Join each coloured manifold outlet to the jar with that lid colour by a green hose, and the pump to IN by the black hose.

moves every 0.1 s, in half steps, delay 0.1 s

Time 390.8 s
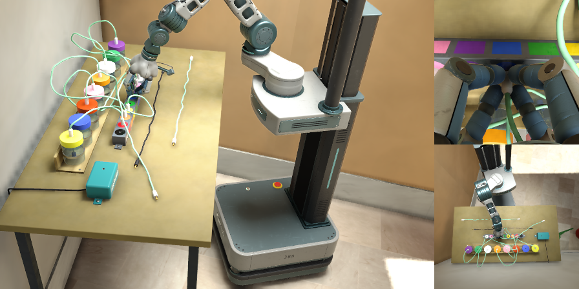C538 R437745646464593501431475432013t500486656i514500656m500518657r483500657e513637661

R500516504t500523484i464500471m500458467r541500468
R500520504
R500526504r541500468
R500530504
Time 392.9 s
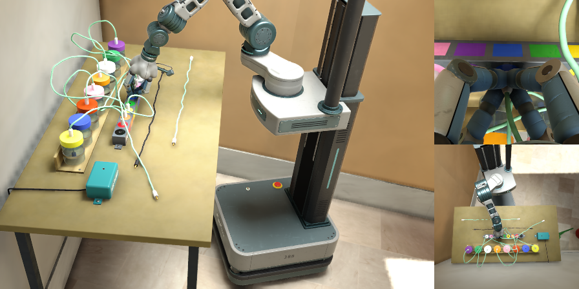C538 R437745646465594502431475432009t500489654i511500654m500517657r484500656e513637660

R548402500488508501500t500489503m500510501r489500502
R562400497480514500500i506500502m500507501r494500502
R580412492474518496500m500502500r498500500
R596430474467522495500m500499500
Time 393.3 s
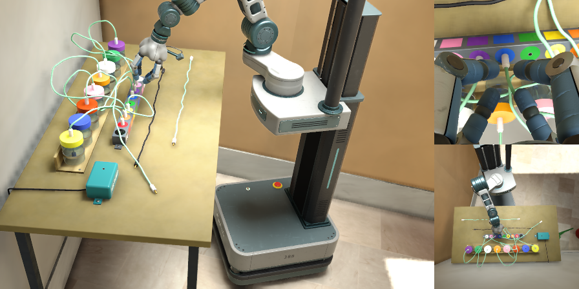C538 R448726646464593495427468440032t500476657i524500657m500527658r475500658e528629667

R601452454465524491500
R590474425463524487500
R572490400461526483500
R551502384460528479500
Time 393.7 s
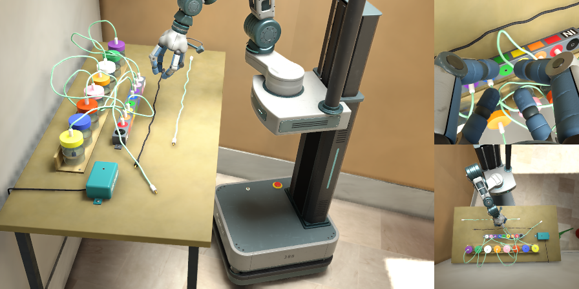C538 R467717634466591478416460463031t500476657i524500658m500525658r475500657e546624674

R536508377460528475500
R524512374460528471500
R514516373459528467500e439518463
R504520371461526463500e424526454
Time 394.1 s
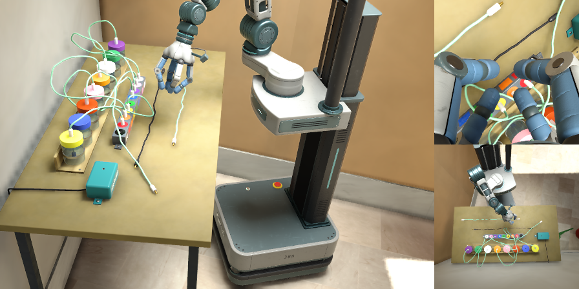C538 R473718608475588459405469492031t500476657i524500658m500525658r475500657e542624670

R498524374465524459500e413528443
R488526373466524457500
R482530373468522454500
R478532375472520452500
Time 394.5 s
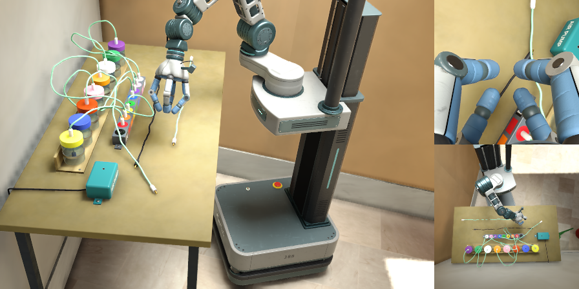C538 R472723582491580441401499513031t500476657i524500658m500525658r475500657e526629659

R474536378474518452500
R472542378478516454500
R473548382482514455500
R473556388485510459500
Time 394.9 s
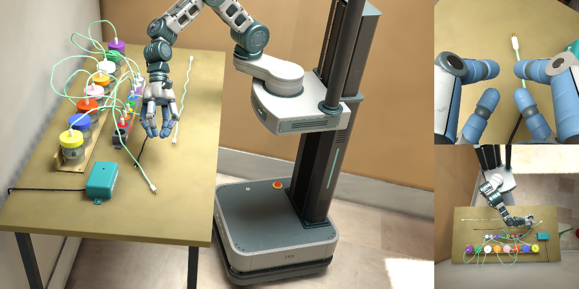C538 R467730557508570429409534523031t500476657i524500658m500525658r475500657e504641643

R476560398487508465500
R486558423490506477500
R496548450493504487500e469562462
R500530476
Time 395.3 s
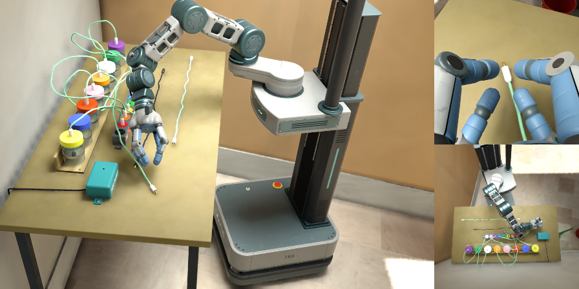C538 R464742538519562424420555524031t500476657i524500658m500525658r475500657e488658627

R499512492498502498500
hold
hold
hold
R501512486502484500500
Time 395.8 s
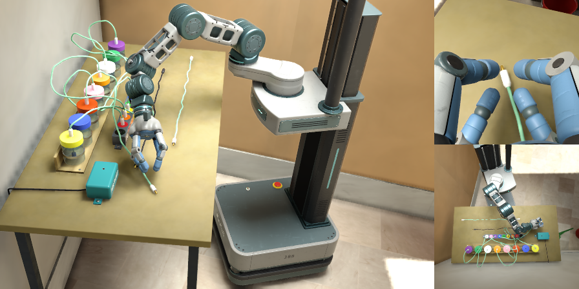C538 R463744536520560423421556524031t500476657i524500658m500525658r475500657e486663624

R502526472502468500500
R503542464500460498500
R505544467498464498500
R508538479498478500500
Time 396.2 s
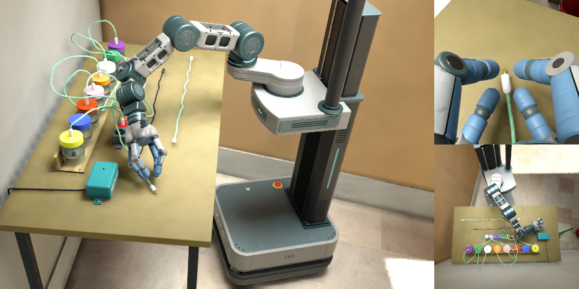C538 R464749532534561428418557510031t500476657i524500658m500525658r475500657e480674618

R507530487
R502520496
R498514500
R500510500
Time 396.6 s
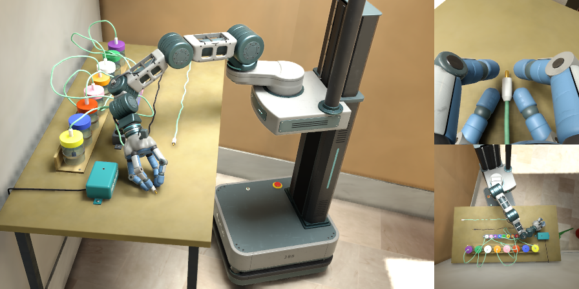C538 R465755529541560431417556501030t500476657i524500658m500524657r475500657e477684612

R500508500r499500501
Rr498500502
Rm500503501r497500502
Rm500504502
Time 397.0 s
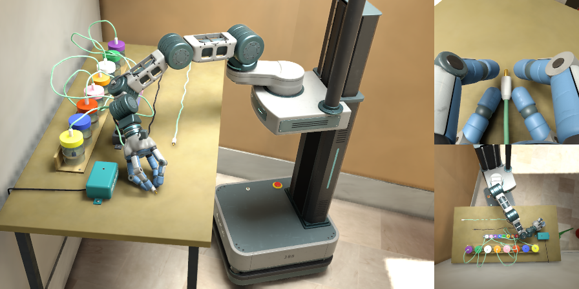C538 R465755529540560431417556501027t500476657i524500658m500522656r478500656e477684612

Rm500505502r495500502
Rt500507500i492500500m500496502r504500502
R500510500502498500500t500502499i497500499m500499500r500500501
R500512500t500505498i492500497m500494498r506500498
Rt500507497i490500495m500491496r509500496
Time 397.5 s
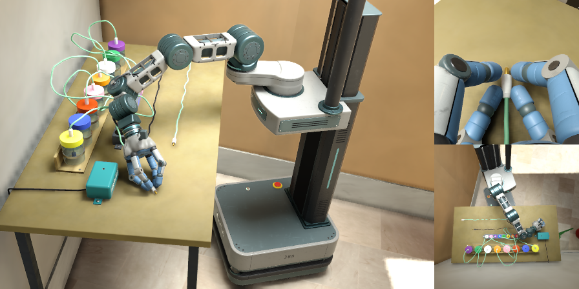C538 R465756529541560432417556500021t500479657i520500657m500519657r481500657e477685612

R500508500
R500502500t500504499i494500498m500492497
R500496500500500498500t500501500
R500482500
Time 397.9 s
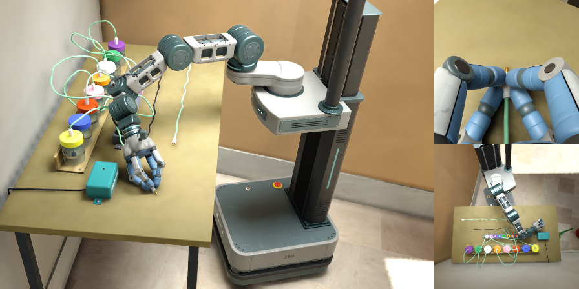C538 R465756529541561432417556500013t500486655i511500653m500518656r482500656e477685612

R500464500
R494442504t500501500m500491497r509500497
R489436509m500491496r509500496
R491456507m500491496
